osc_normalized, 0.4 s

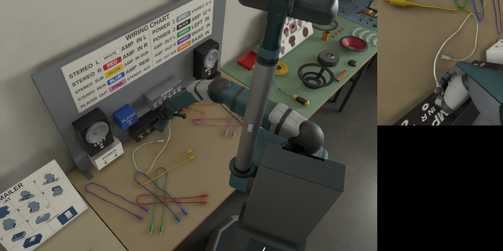R 271 647 45, 68 22 -70, -73 31 -60, 0, tips 20 36 105, 18 57 109, 7 45 62. Base. Camera -682 122 1326, 59 24 -77, 37 -93 0

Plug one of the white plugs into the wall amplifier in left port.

[0.004, -0.002, -0.003, 0.000, 0.000, 0.000, 0.99, -0.007, -0.055, 0.034, -0.016, 0.061, 0.045, 0.000, 0.000, 0.000, 0.000, 0.000, 0.000]
